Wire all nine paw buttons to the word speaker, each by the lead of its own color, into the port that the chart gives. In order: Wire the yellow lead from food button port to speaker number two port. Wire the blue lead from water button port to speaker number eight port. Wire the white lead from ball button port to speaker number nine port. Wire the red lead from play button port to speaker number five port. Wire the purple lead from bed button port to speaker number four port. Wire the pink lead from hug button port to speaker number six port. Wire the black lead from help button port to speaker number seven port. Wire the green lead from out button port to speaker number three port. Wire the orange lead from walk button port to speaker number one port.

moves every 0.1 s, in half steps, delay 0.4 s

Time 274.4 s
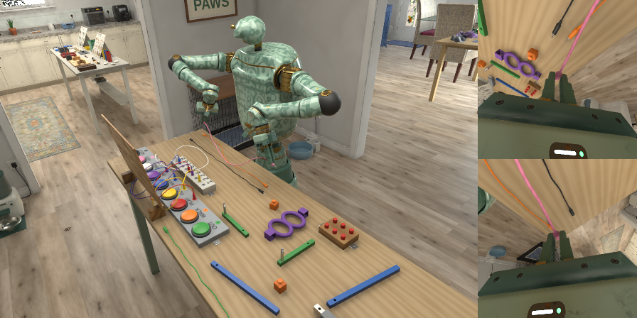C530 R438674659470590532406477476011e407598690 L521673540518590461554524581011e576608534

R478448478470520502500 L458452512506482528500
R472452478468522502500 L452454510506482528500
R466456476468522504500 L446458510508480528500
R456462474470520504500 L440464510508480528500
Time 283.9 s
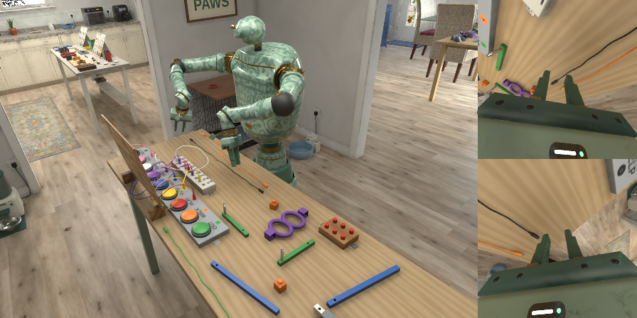C530 R403683656471593524405474482030e405609709 L484682551513592463546527584030e533607532

R522524530530480498500 L550526470494522470500
R520530528530480498500 L550530470494522470500
R520534528530482498500 L546532472494520472500
R516530522524486498500 L538530476494516476500
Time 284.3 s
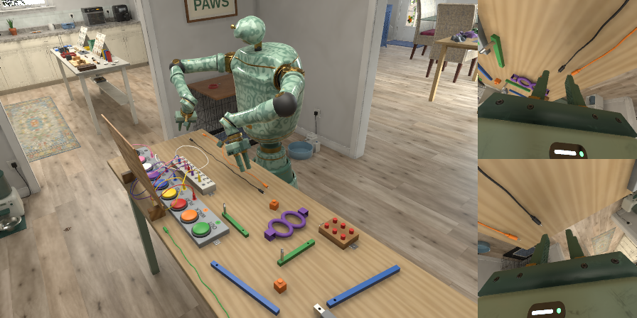C530 R408685662467585540409482463033e405609702 L495685544527585455564519575033e535607532

R512522516518490498500 L528522482496512482500
R506512510510494500500 L514510492498506490500e504516500
R504504504 L506504498e504510500
hold
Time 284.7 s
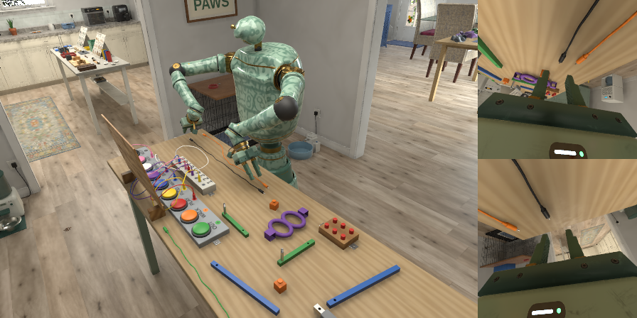C530 R412692669461575554415494447033e406612694 L505692537538576446578506562033e535612532

hold
hold
hold
hold
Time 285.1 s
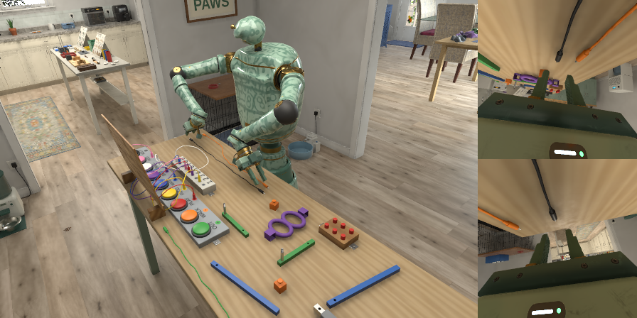C530 R414695671459570558418500442033e407615690 L509695534541571443581500558033e536615532

R502524498500500498490 L498524498500502500490
R504548496 L496548496
R504550498 L498550496498502500500
R502536500 L500536500
R502518500 L502518502
hold
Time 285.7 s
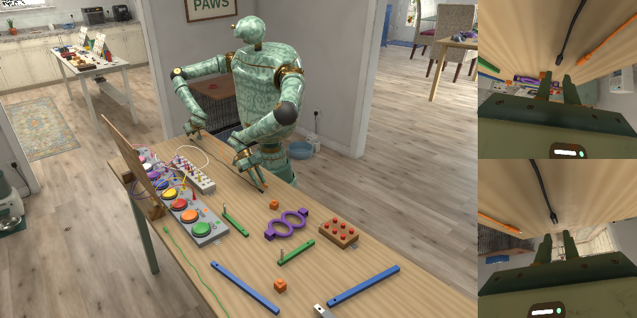C530 R414699670460571558418500443023e407617690 L509699534541571443582500558023e535616532

R500500500 L500500500
hold
R500500502500500500477 L500498500500500500477
hold
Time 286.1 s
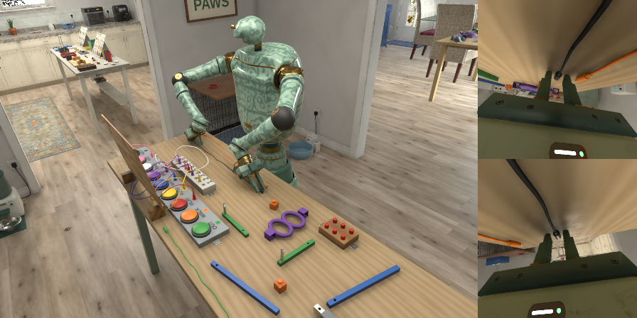C530 R414706670460571558418500443023e409623688 L509705534541570442582500557023e533622534

hold
hold
hold
hold
R504470496498502500500 L496472506500498502500
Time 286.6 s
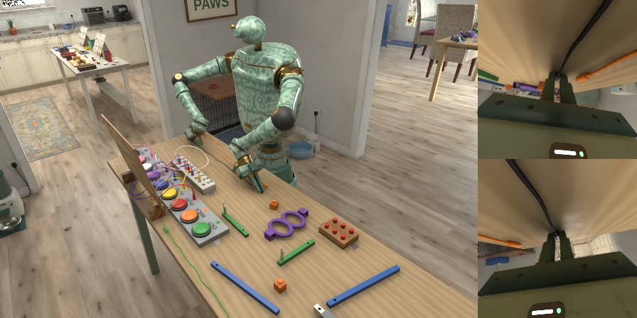C530 R414706670460571558418500443010e409623689 L508705533541570442582500557011e533622534

R506442490494504502500 L490442512502496506500
R504432486484510502500 L484434516504490516500
R500434484476518502500 L480436516506482524500
R498440484472520502500e488456546 L476438516506480528500
R498444484472520502500 L476442516508480528500
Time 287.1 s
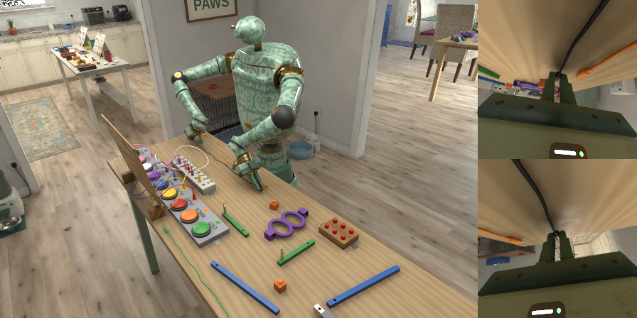C530 R415701669460572557418499443010e408621689 L508701534540571442582501558011e534620533

R498446486472520504500 L476444516508478528500
R498444484472520504500 L474444516506478530500
R498446484472518502500 L474444516506480530500
R496446484472520502500 L474442514508480530500
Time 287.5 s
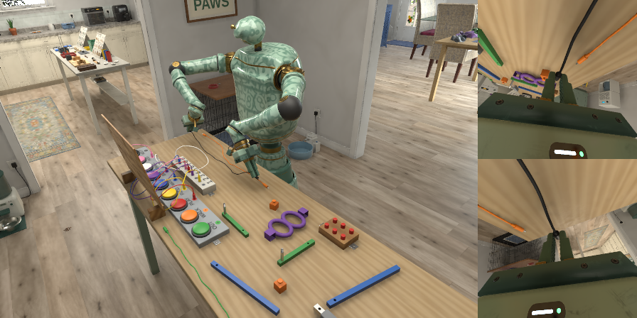C530 R415688666465581547412488455010e406609695 L503687538532581450573513567011e539610531

R496444484470520502500 L474442516508480530500
R496444484470520504500 L474442516506480528500
R494446484472520504500 L472444514506480528500
R492446482470520502500 L470448514508480528500
